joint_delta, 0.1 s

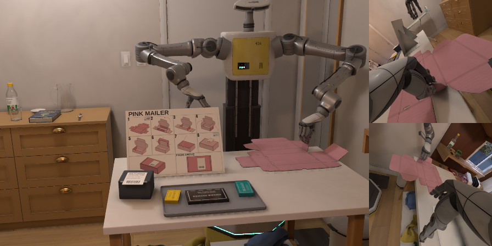R joints 15 89 -31 130 92 -42 -21, 471 -353 191, 0 0 -100, 50 87 0, 104, tips 9 -10 133, 25 113 135, 6 113 135, -11 114 131. L joints 62 62 -90 108 101 -27 -41, 549 189 55, 0 -5 -100, -12 99 -5, 0, tips 17 -41 134, 27 -54 135, 6 -56 134, -12 -56 132. Torso joints 806. Base. Camera 2360 -526 633, -97 6 -25, 6 100 -2

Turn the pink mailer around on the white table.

R500499500500499500500500t500500500m500500501r500501500 L523507443523377551659500t504469485i493517492m499506497r501508496 B500500500
